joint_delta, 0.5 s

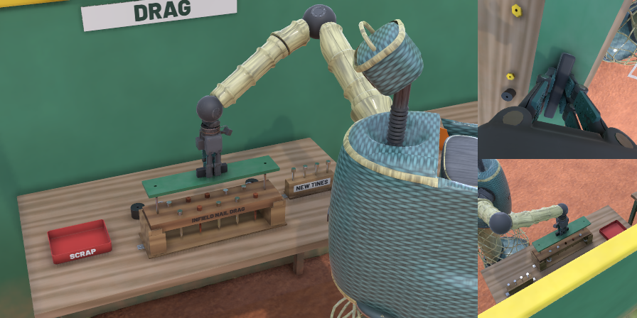R joints 134 46 37 118 -70 -62 15, 644 -255 1016, -1 0 -100, -62 78 1, 18. Torso joints 671. Camera 27 1431 2116, 25 -82 -51, -96 -29 0

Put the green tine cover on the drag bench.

R497512497470505488463482 T499
